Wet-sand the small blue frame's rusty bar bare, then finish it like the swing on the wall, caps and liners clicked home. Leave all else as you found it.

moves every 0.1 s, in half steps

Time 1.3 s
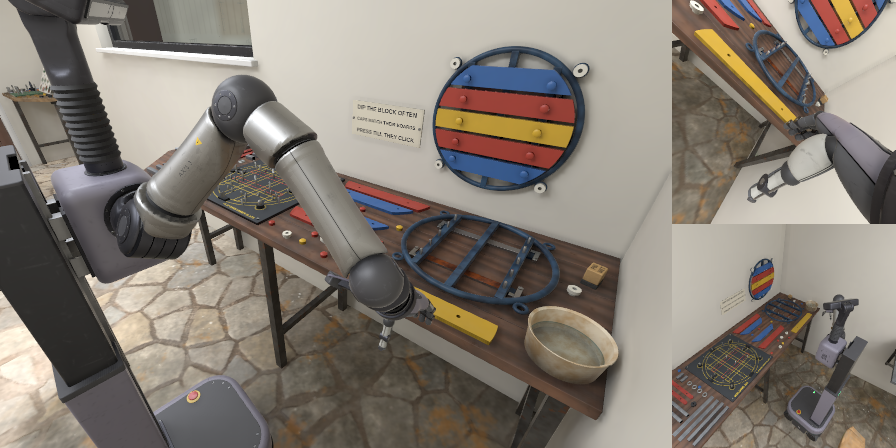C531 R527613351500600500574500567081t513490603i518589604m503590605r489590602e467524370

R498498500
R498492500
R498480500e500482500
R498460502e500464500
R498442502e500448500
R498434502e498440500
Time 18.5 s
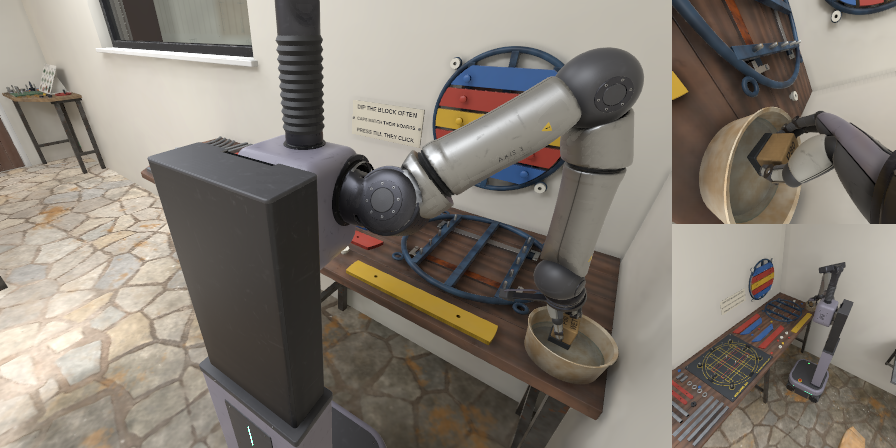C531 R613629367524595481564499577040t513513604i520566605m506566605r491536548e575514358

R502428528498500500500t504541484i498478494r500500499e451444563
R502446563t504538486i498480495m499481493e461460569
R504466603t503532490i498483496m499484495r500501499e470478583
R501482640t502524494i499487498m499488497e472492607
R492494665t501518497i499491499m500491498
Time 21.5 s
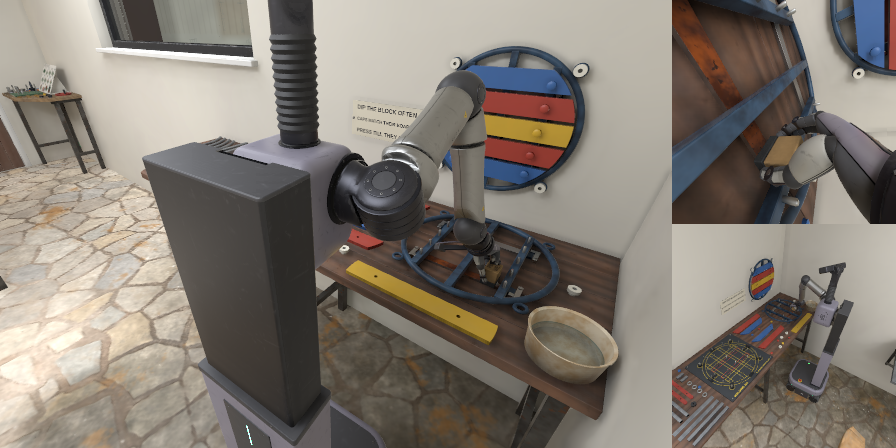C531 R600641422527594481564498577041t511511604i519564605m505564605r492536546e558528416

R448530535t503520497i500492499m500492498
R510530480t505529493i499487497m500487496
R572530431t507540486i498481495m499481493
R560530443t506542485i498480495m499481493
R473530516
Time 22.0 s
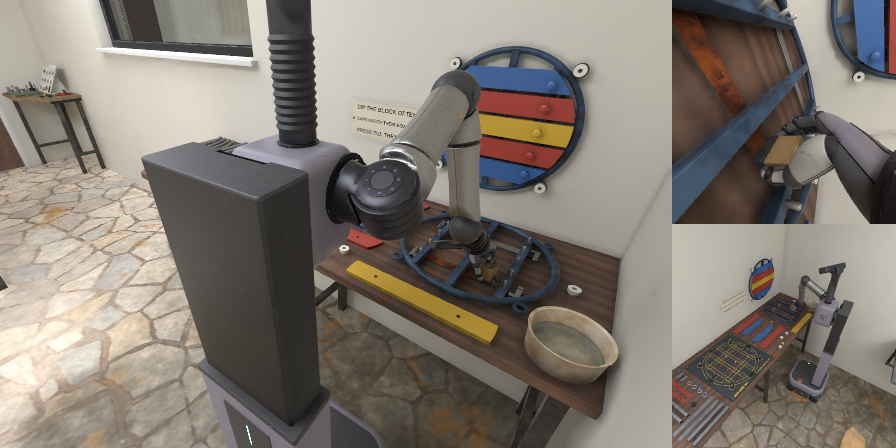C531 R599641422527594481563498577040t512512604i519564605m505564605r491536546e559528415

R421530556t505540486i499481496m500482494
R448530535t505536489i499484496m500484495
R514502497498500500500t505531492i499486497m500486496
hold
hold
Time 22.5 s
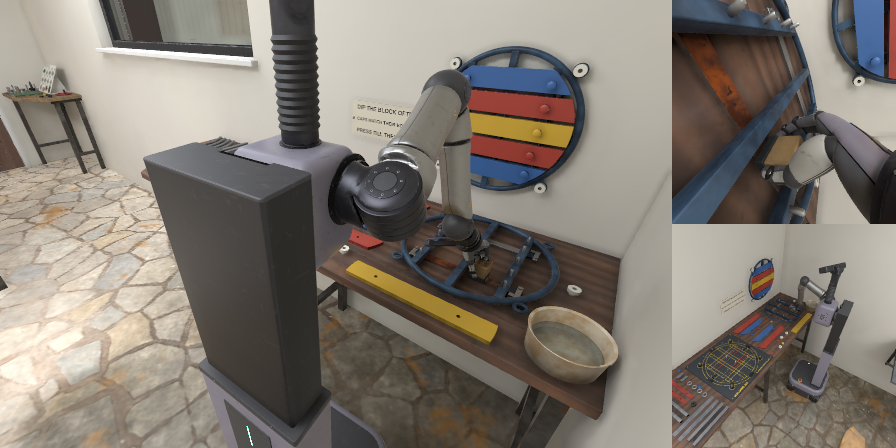C531 R596641426527594480564497577040t510512604i520564605m505564605r491536546e554528418

R518502488
R505502493
Ri499486497m499486496
R509508482501500504500t503522496i499491498m500490497
R525520460499500506500t503517498i499493499m500493498
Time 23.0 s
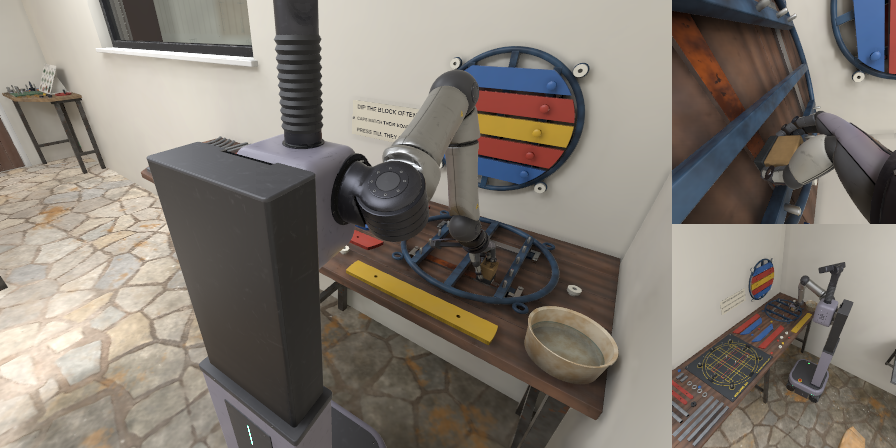C531 R598641424527594481564497577040t511512604i520565605m505565605r491536547e556528417

R495524483500500508500t502514498i499494499m500494498
R430524538t502517498i499493499m500493498
R422524548t503524495i499489498m500489497
R468524514t505535490i499483497m499484495
R537524460t507543484i499479495m499479493
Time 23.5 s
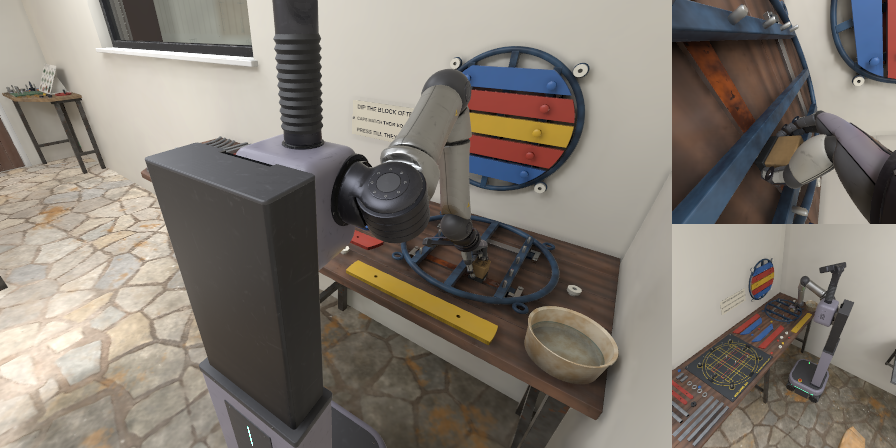C531 R593641427526595482564497577040t510512604i520565605m505565605r492536547e552528419

R588524419
R549524451t506541485i498480495m500481493
R454524534t504537488i498483496m500483494
R420524557t503531492i498486497m499487496
R456524527t504524495i499490498m499490497
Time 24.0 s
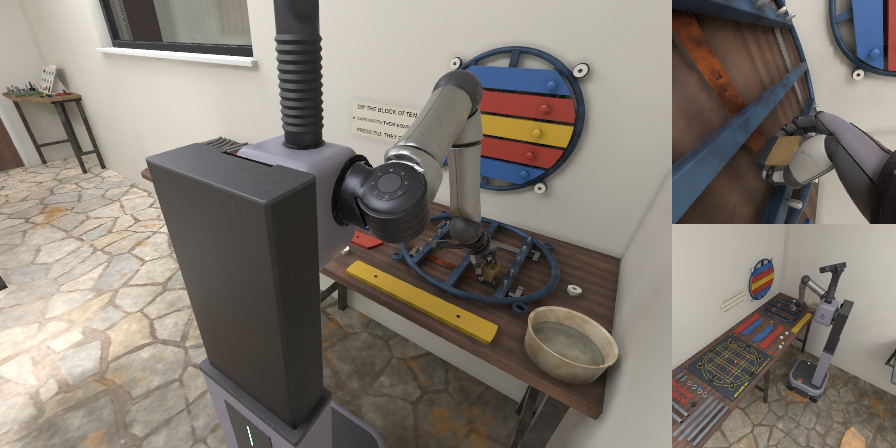C531 R596641425526595482564497576040t510512604i520564605m505564605r492536547e554528418

R528524466t504518497i500493499m500492498
R582524422t504514498i500494499m500494498
R546524454t502512499i500495500m500495499
R452524534t501517497i499493499m500493498
R418524559t502528494i499487498m500488497r500500502
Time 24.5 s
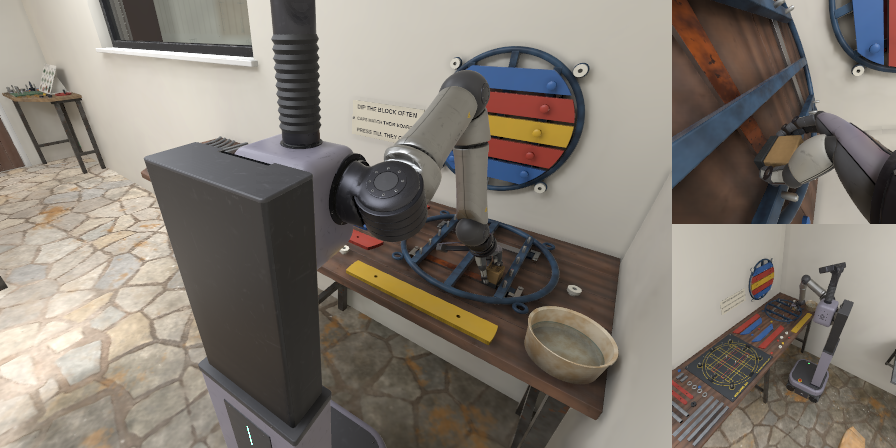C531 R600641421526595481564497577041t511511604i520565606m505565605r492536546e558528416

R456524527t505541486i498480495m499481494
R528524468t506544483i498478494m499479492
R582526422r499500500
R546524456t506541485i498480495m500480493r500501500
R452524534t504536488i499482496m500483495
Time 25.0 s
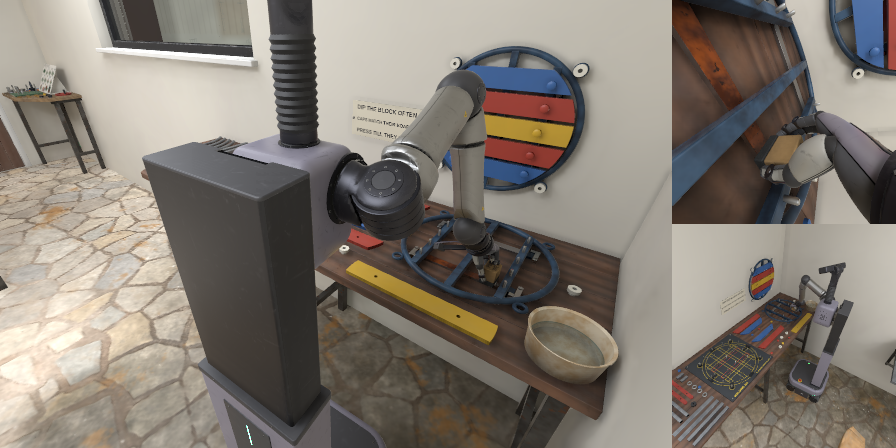C531 R599641422526595481564497577040t512513605i520565605m505565605r491535547e560528414

R420524559t503529492i499486497m500487496r500501500
R456524527t503522495i499490498m499490497
R528524466t503517497i499492499m500492498
R582524422t503513498i500494499m500494498
R546524454t502512499i500495500m500495499
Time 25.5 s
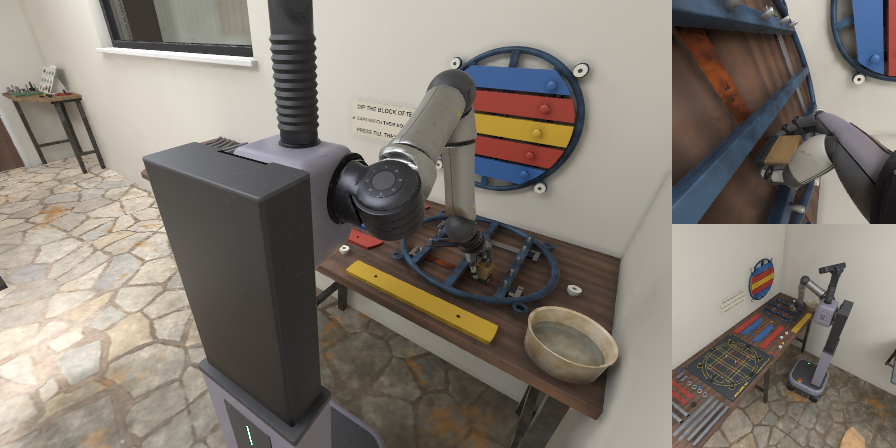C531 R597641423526595481564498577041t512511604i520565605m506565605r491536546e557528416

R452524534t502518497i499492499m500492498r500500501
R418524559t502529493i499486497m499487496r500500502
R456524527t505542485i498479495m499480493
R528524466t506543483i498478494m499479492r499500501
R582524422t506543483r499500500
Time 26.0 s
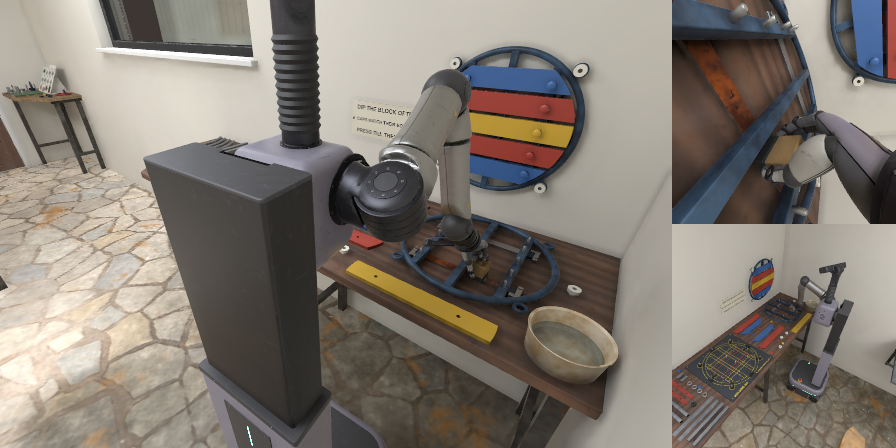C531 R594641426526595482564497577040t511513604i520565605m505565605r492536547e554528418

R546524454t505541485i498480495m500480493
R452524534t504536488i499482496m500483495
R420524559t503529492i499486497m500487496r500501500
R456524527t503522495i499490498m499490497
R528524466t503517497i499492499m499492498
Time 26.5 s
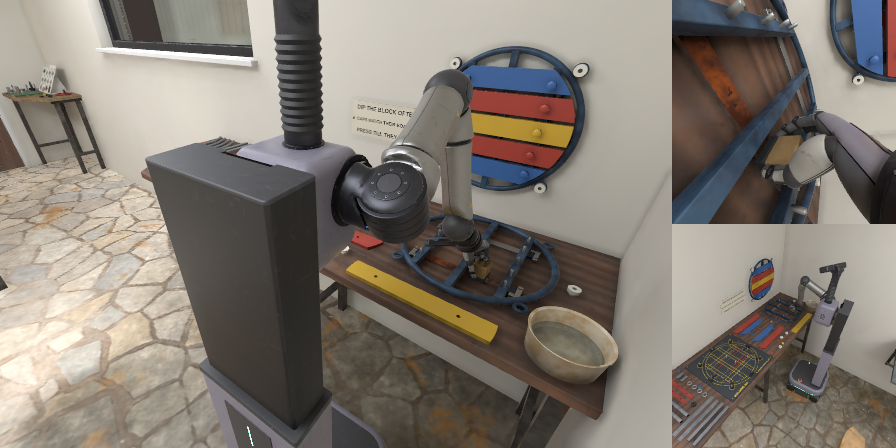C531 R594641426526595482564497576040t511512604i520565605m506565605r492536547e552528419

R582526422t503513498i500494499m500494499
R546524454t501512498i500495499
R452524534t501518497i499492499m500492498r500500501
R418524559t502529493i499486497m499487496r500500502
R456524527t505542485i498479495m499480493
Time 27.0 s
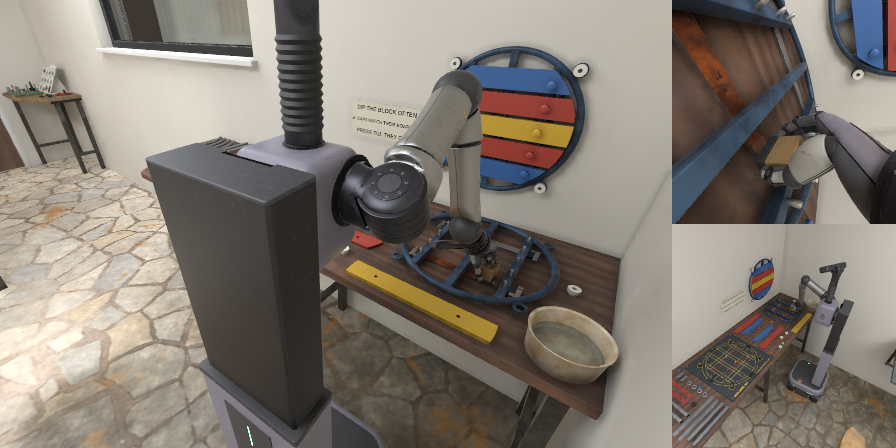C531 R596641425526595482564497576041t511512604i520565605m505565605r492536547e553528418

R528524466t506543483i498478494m499479492r499500501
R582524422t506543483r499500500
R546524456t505541484i498479495m499480493
R452524536t503537487i498481496m500482494
R420524559t502530491i499485497m500486496r500501500
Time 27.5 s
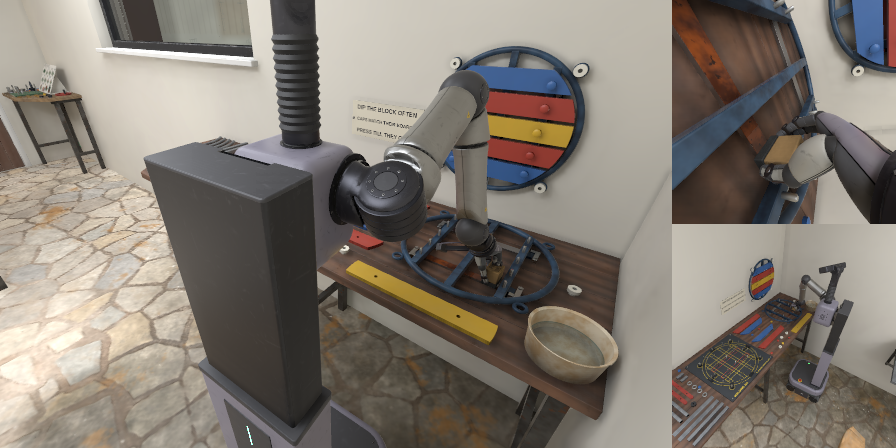C531 R600641421526595481564497576040t512513604i520565605m505565605r492536547e558528416

R456524527t502523495i499489498m500489497
R528524466t502518497i499492499m500492498
R582524422t502514498i499494499m500494498
R546524454t501512499i500495500m500495499
R452524534t501515498i500493499m499494499
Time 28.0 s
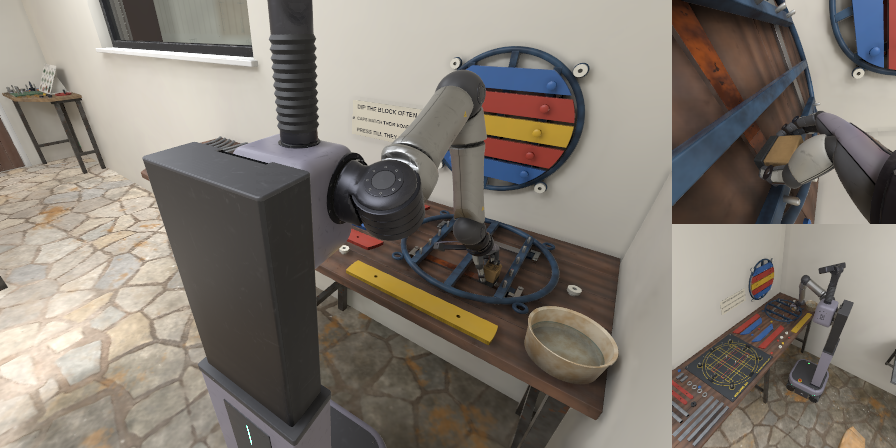C531 R600641421526595481564497577042t513511604i520565605m506565605r491536546e560528414

R418524559t502526494i499488498m499489497r500500502
R456524527t504538487i498481495m499482494
R519524474t506544483i498478494m500479492
R562524441r499500500
R565526438t505542484i498479495m499480493
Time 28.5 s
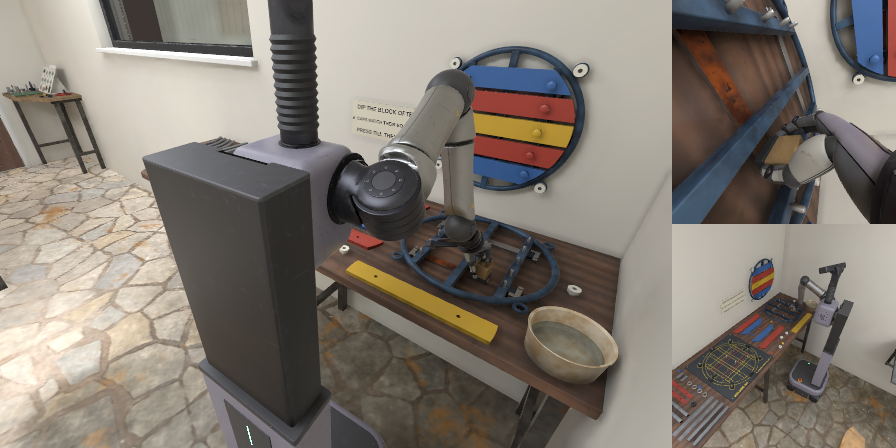C531 R596641424526595482564497577040t512512604i520565605m506565605r491536547e556528417

R548526452t504537487i498482496m499483494
Rt503530492i498486497m499487496r500501500
Rt502523495i499490498m500490497
Rt501518497i499492499m499492498
Rt501514498i499494499m499494499
